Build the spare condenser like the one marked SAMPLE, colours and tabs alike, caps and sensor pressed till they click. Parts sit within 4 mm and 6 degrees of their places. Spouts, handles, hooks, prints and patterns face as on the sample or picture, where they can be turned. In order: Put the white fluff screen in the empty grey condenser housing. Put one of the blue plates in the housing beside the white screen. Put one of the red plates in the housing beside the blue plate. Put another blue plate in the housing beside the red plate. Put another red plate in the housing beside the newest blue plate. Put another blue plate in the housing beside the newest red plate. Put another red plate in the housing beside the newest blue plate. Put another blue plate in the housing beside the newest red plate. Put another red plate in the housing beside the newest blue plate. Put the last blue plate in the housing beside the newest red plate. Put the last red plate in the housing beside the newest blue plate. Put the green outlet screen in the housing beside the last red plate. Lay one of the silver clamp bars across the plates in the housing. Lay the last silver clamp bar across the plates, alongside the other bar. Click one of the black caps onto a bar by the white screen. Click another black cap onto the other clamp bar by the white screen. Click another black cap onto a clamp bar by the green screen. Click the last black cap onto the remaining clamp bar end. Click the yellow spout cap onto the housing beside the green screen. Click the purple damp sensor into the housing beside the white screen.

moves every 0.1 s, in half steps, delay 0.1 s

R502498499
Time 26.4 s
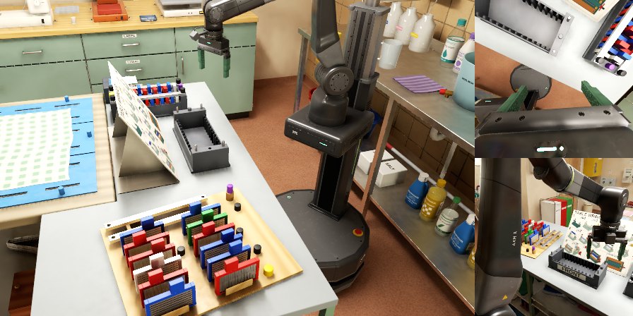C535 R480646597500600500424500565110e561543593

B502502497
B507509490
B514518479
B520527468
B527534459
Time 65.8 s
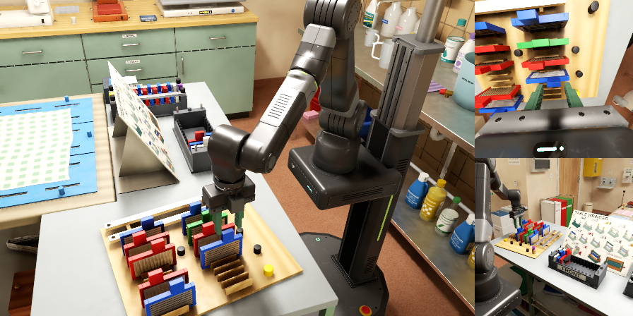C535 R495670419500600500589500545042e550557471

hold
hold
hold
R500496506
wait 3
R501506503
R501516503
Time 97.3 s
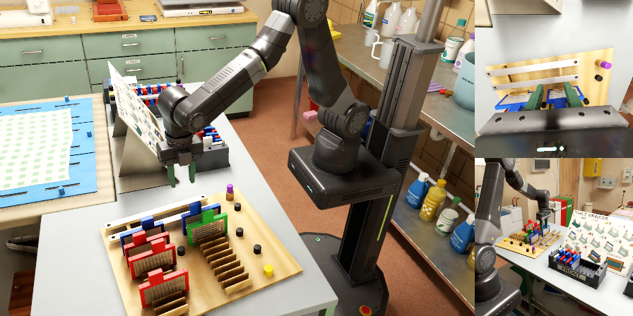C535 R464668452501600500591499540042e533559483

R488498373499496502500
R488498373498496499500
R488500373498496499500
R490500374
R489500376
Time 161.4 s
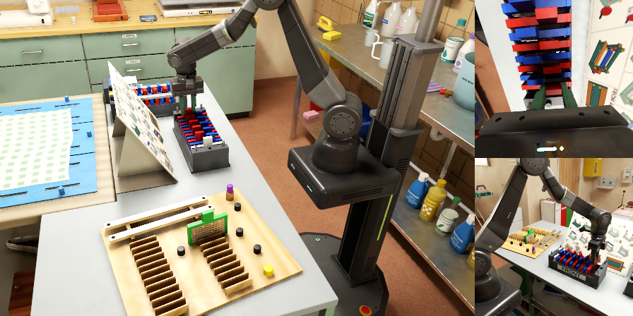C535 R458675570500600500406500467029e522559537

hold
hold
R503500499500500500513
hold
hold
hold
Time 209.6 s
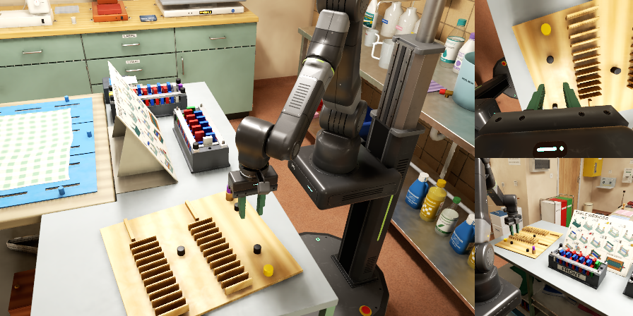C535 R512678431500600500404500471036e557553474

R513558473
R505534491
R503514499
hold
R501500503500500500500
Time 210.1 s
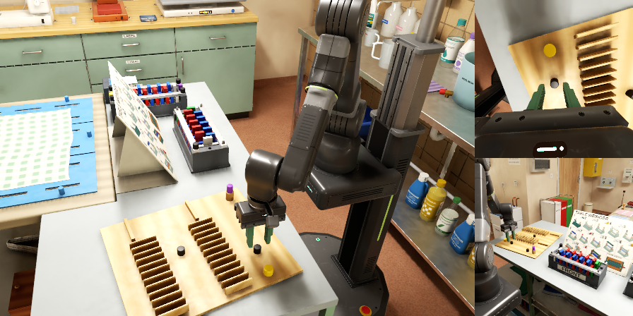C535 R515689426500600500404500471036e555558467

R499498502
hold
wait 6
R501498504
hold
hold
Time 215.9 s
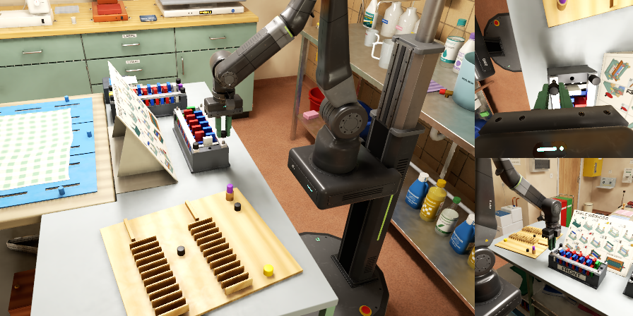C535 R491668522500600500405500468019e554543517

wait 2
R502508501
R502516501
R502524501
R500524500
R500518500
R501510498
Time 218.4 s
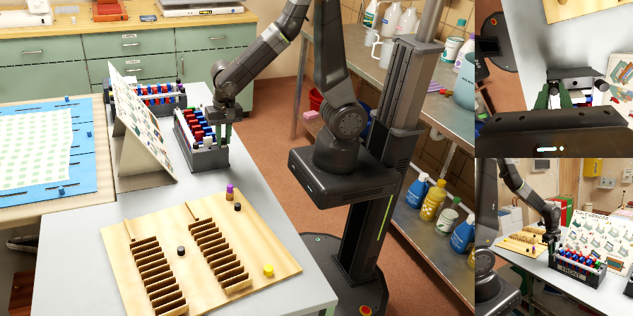C535 R491675522500600500405500468019e549545516

hold
R501496498
hold
R502500501
hold
R500496500
R500492500
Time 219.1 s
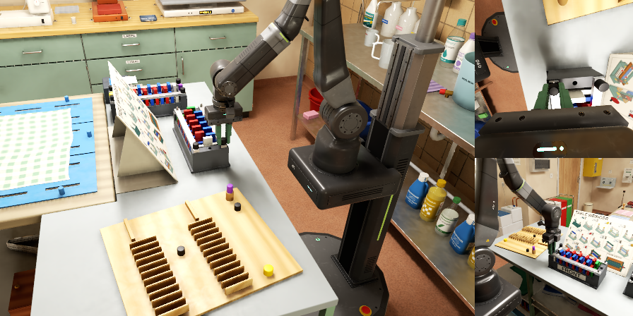C535 R491675522500600500405500468019e549544516

R502488501
R502486501
hold
hold
R501506498
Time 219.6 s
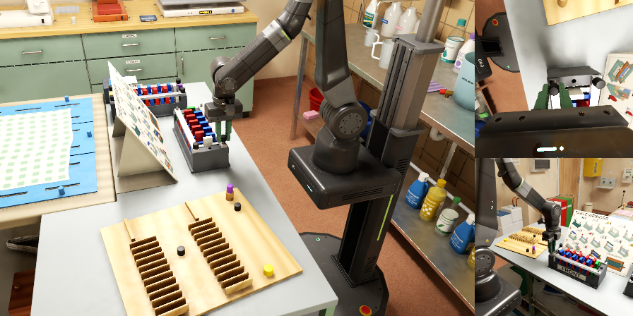C535 R491672522500600500405500468019e551544516

R501510498
R502510501
R502506501
hold
hold
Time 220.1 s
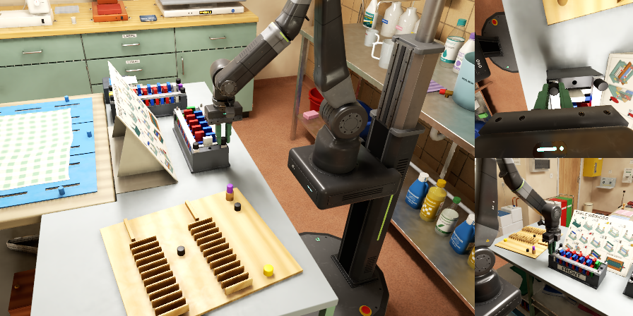C535 R491674522500600500405500468019e549544516

hold
R502500501500500500517
hold
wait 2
R501492498
R501482498
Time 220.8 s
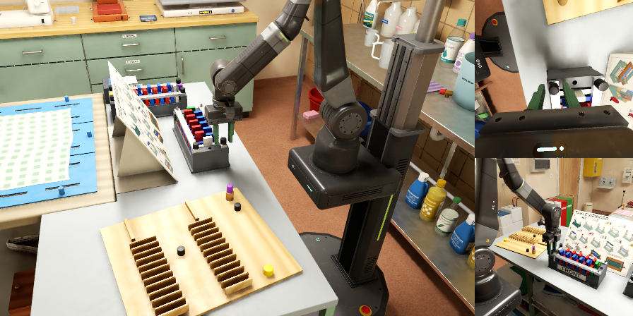C535 R491674522500600500405500468036e549544516

R503476499
R502476501
R500484500
R500492500
hold
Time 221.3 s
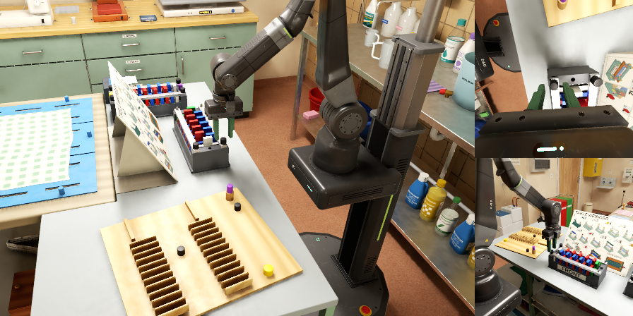C535 R491669522500600500405500468036e553543516

hold
R503500499500500500464
hold
hold
hold
hold
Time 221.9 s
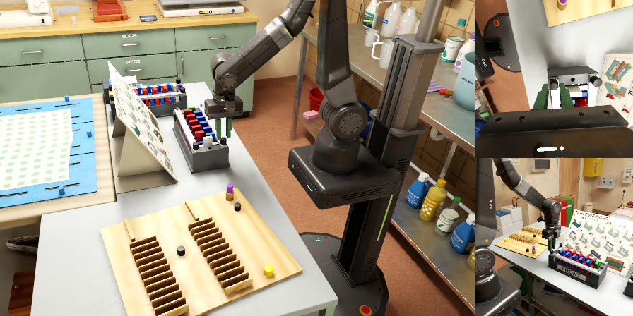C535 R491669522500600500405500468000e553543516

hold
R500500500
R500504500
R500510500
R502516501
R502520501
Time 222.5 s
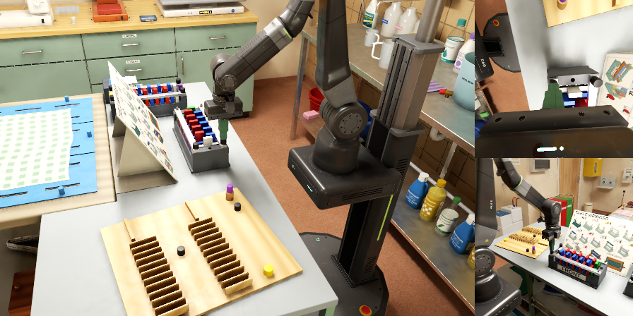C535 R491671522500600500405500468000e552543516

R502526501
R502530501
R502532501
R502534501
R502534501501500498500
hold
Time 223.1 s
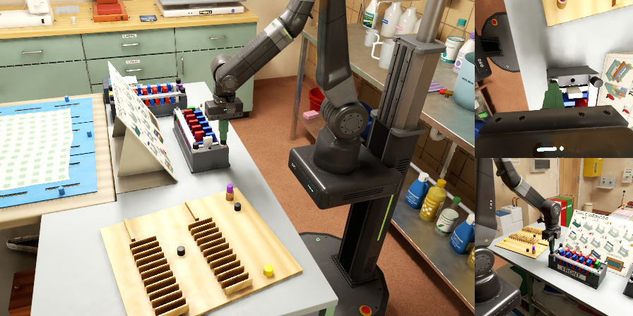C535 R491671522499600500405499468000e552543516

hold
R502528501
R502524501
R502512501
R502502501
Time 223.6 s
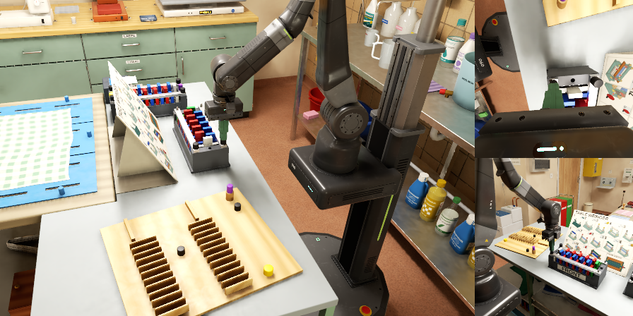C535 R491671522500600500405500468000e552543516

R502496501
R502494501500500500536
hold
hold
hold
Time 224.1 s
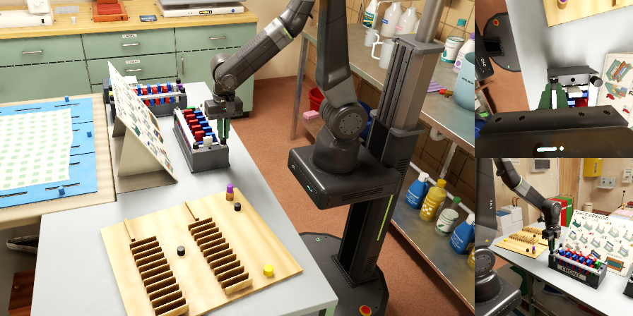C535 R491670522500600500405500468030e553543516

hold
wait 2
R502504501
R502510501
R500518500
R500522500
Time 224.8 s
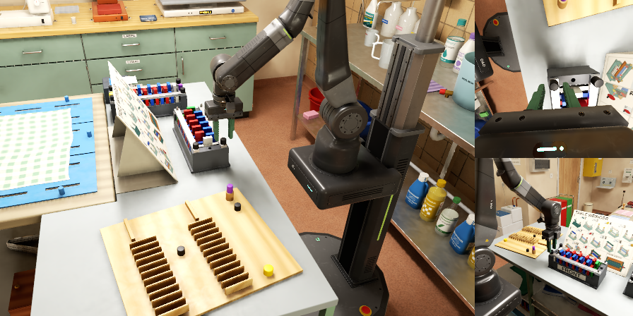C535 R491671522500600500405500468036e551544516

R502518501
R502510501
R502504501
hold
R503500499500500500464
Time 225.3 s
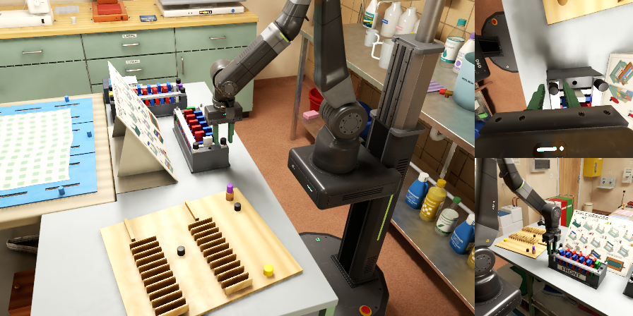C535 R491675522500600500405500468036e549544516

hold
hold
R500500500
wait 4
R500498500
hold
hold
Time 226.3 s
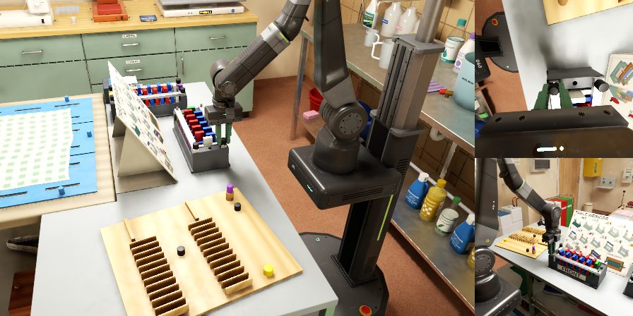C535 R491675522500600500405500468019e549544516

R500498500499500502517
hold
hold
hold
R502498501
hold
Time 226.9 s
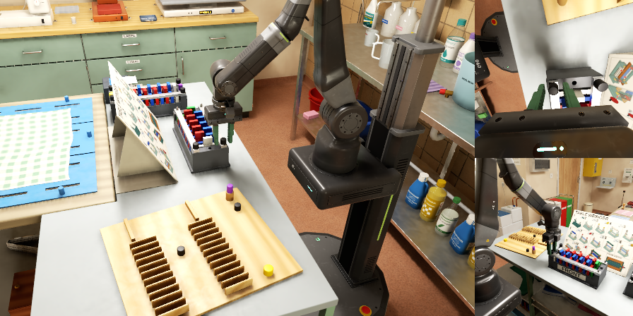C535 R491675522500600500405500468036e549544516

R502490501
R502478501
R502468494
R506468483
R510476459
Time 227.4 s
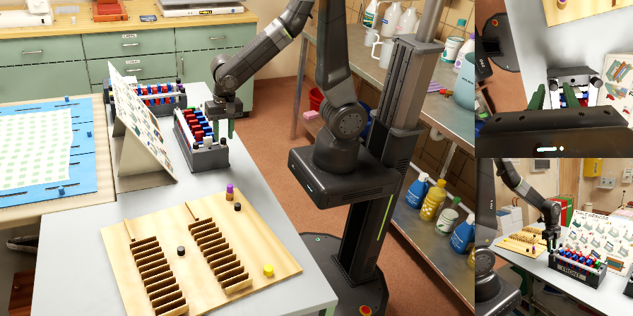C535 R491669520500600500405500468036e554543516

R515488431500502500500
R522498404
R525500382500502500500
R529508371500502500500
R530522369
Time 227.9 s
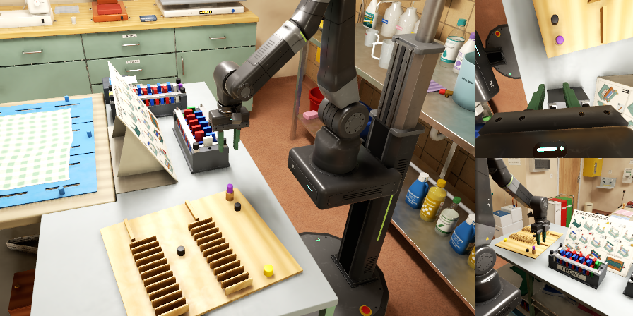C535 R496668494499600501405500469036e559542508

R527542376498502499500
R523566389498504499500
R519576413
R514574441
R508558469
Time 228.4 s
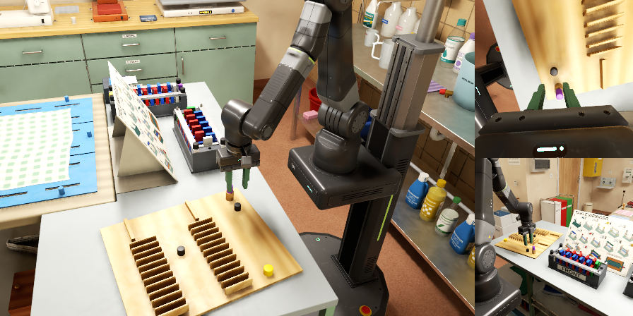C535 R502684468500600501404500471036e549549490

R504534489
R501514498
hold
R501500503
hold
hold
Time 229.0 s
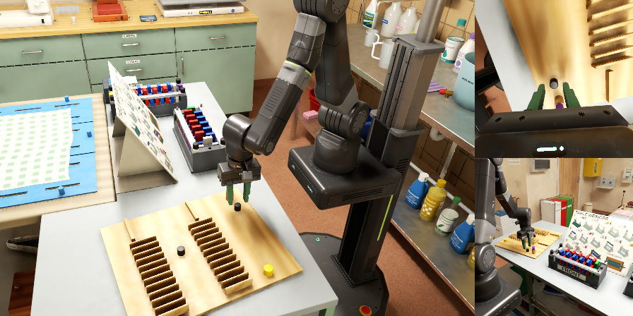C535 R502689466500600500404500471036e547551486

hold
hold
R501498503
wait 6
R499508502
R499516502
R501526503
R502530501
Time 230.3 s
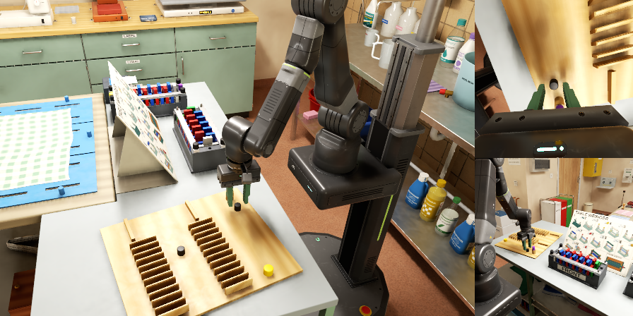C535 R502692466500600500404500471036e544553484

R502524501
R500512500500500500464
R501504503
hold
hold
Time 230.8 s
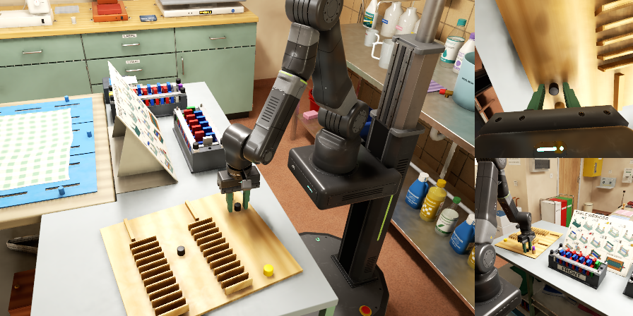C535 R502696466500600500404500471019e542555482

hold
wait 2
R499488502
R497470508
R492440523
R483414538
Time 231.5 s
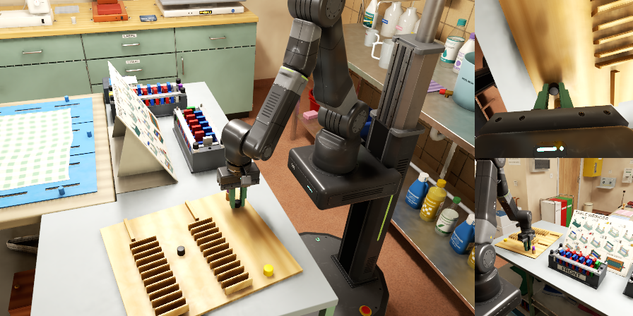C535 R501690468500600500404500471019e545552487

R470404564500502500500
R459410590
R451428606500502500500
R445450612500504500500
R444474614502504501500
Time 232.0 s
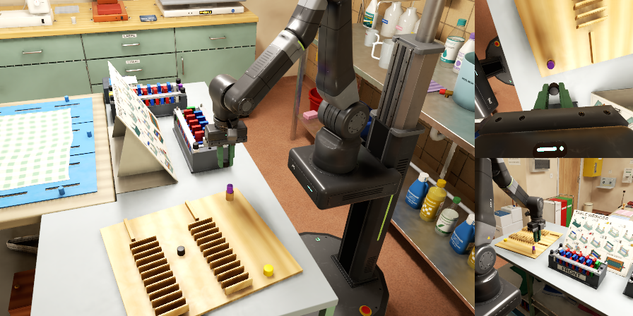C535 R488668495500600499404500474019e553544506

R442488615502504501500
R444498616502506501500
R444500616502506501500
R444502616502506501500
R444502616502506501500
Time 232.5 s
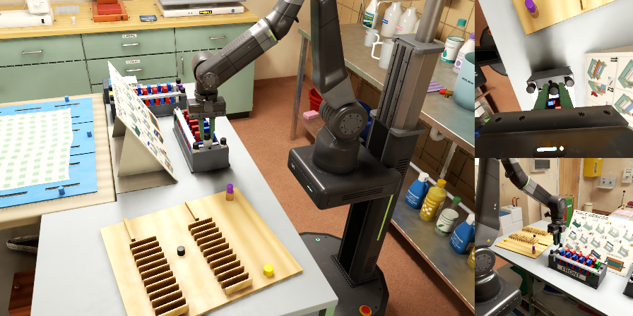C535 R475667522500600499402500478019e543546516

R444502616502506501500
R444502616502506501500
R444502616
R444502614502504501500
R447500613
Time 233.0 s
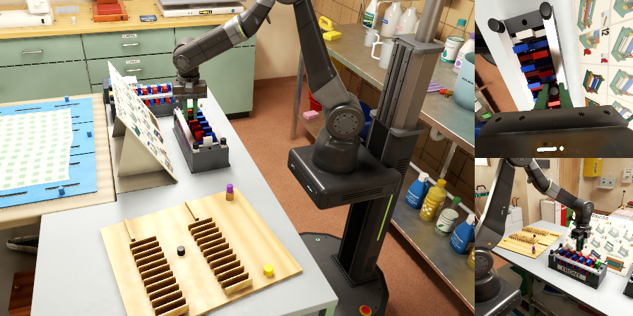C535 R459667553500600499402500483019e529553528

R448500609502502501500
R455502597502502501500
R462502580
R475500555
R487500532
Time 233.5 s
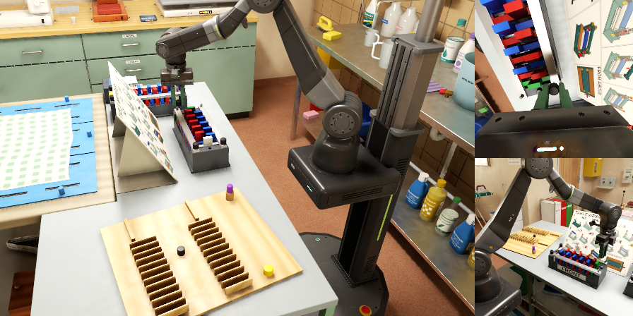C535 R447668578500600500401500484019e519562540

R494500513
R499500504
hold
hold
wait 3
R504498495
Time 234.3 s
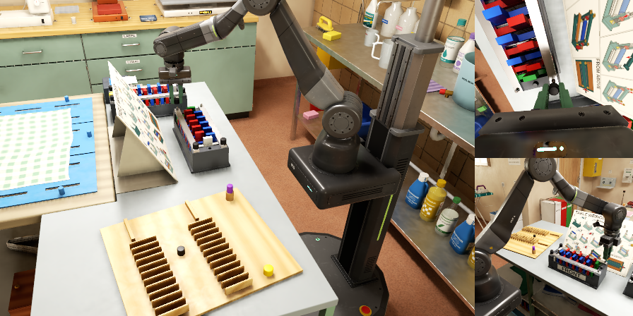C535 R447668579500600500401500484019e518563541

hold
hold
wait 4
R503506499
R503514499
R503522499
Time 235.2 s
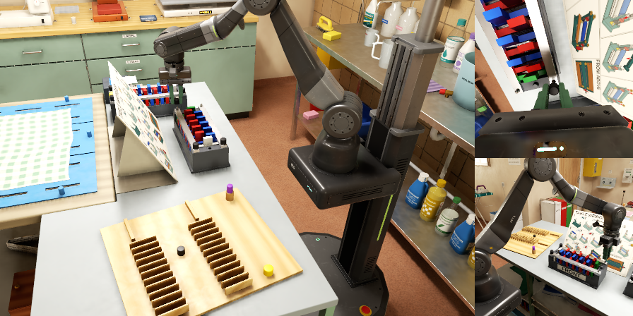C535 R447670579500600500401500484019e517564541

R503522499
R503516499
R503508499
R503502499
hold
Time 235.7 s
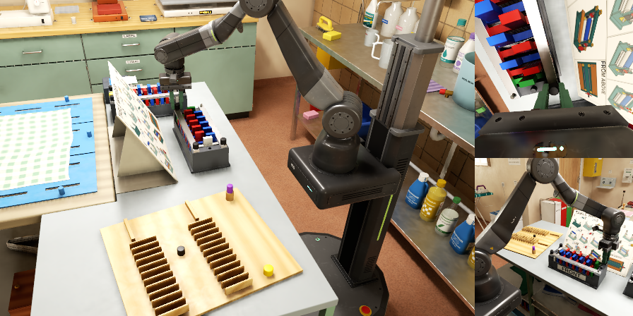C535 R447674579500600500401500484019e516565542

hold
R503504499
R503510499
R503516499
R503524499500502500500
R503528499
